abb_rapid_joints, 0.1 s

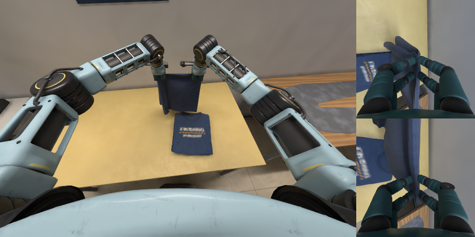R joints 69 14 -59 64 41 -80 41, 684 -104 407, 48 0 -87, 87 0 48, 3, tips 18 -10 128, 19 9 128, -19 9 129, -19 -8 128. L joints 84 17 -85 63 -118 70 48, 684 93 406, 48 0 -88, 88 -2 48, 0, tips 19 11 128, 19 -6 127, -19 -8 128, -19 10 129. Torso joints 945. Base. Head 0 57. Camera 127 -3 831, 54 0 -84, 0 -100 0
T_ROB_R: MoveAbsJ [69.3,14.1,-59.2,64.0,41.1,-80.2,40.7], vmax, fine, tool0;
T_ROB_R: g_MoveTo 2.8;
T_ROB_R: Set_thumb [17.7,-10.1,128.3];
T_ROB_R: Set_index [18.6,8.9,128.3];
T_ROB_R: Set_middle [-18.6,9.1,128.8];
T_ROB_R: Set_ring [-18.6,-8.0,127.9];
T_ROB_L: MoveAbsJ [83.5,17.1,-84.7,62.6,-118.3,70.5,47.8], vmax, fine, tool0;
T_ROB_L: g_MoveTo 0.2;
T_ROB_L: Set_thumb [19.1,10.6,128.3];
T_ROB_L: Set_index [18.6,-5.8,127.1];
T_ROB_L: Set_middle [-18.6,-8.3,128.2];
T_ROB_L: Set_ring [-18.6,9.9,128.9];
Set_torso [944.9];
Set_base [0.0,0.0,0.0];
Set_head [-0.1,57.3];

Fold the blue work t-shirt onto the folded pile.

T_ROB_R: MoveAbsJ [69.4,14.0,-59.2,64.0,41.0,-80.3,41.0], vmax, fine, tool0;
T_ROB_R: g_MoveTo 0.0;
T_ROB_R: Set_thumb [18.6,13.0,114.5];
T_ROB_R: Set_index [18.6,-24.7,103.1];
T_ROB_R: Set_middle [-18.6,-27.0,101.5];
T_ROB_R: Set_ring [-18.6,25.3,102.2];
T_ROB_L: MoveAbsJ [83.5,17.5,-84.6,62.9,-118.3,70.4,47.7], vmax, fine, tool0;
T_ROB_L: g_MoveTo 0.0;
T_ROB_L: Set_thumb [18.4,-13.1,114.4];
T_ROB_L: Set_index [18.6,25.8,102.5];
T_ROB_L: Set_middle [-18.6,25.7,102.4];
T_ROB_L: Set_ring [-18.6,-26.2,102.5];
Set_base [2.5,-40.8,-0.6];
Set_head [-0.2,57.3];
